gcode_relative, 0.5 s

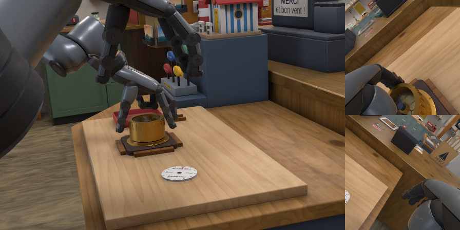R 495 -73 1089, 0 0 -100, 100 0 0, 96, tips 17 -13 122, 29 106 123, 6 107 125, -18 107 121. L 549 284 910, -1 1 -100, -100 2 1, 96, tips 17 12 122, 29 -103 125, 6 -105 124, -13 -41 66. Camera 383 -698 1195, 22 94 -26, 97 -24 -7

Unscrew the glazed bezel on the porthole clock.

T2 G91 G1 X-0.4 Y-0.1 Z-0.5 A-0.3 B0.1 C-39.7 S96.0
